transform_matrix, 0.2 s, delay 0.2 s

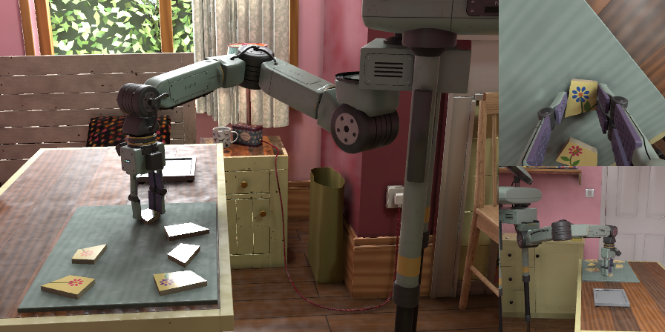R 676 167 794, 0 0 -100, -37 -93 0, 43. Base. Camera 37 1240 1279, 33 -90 -30, -94 -34 -1
matrix: 0.929 -0.370 -0.001 0.676 -0.370 -0.929 -0.001 0.167 -0.001 0.001 -1.000 0.794; gripper: 0.043
base: 0.000 0.000 0.000

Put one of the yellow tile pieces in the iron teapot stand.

matrix: 0.941 -0.339 -0.001 0.682 -0.339 -0.941 0.000 0.155 0.000 0.000 -1.000 0.825; gripper: 0.037
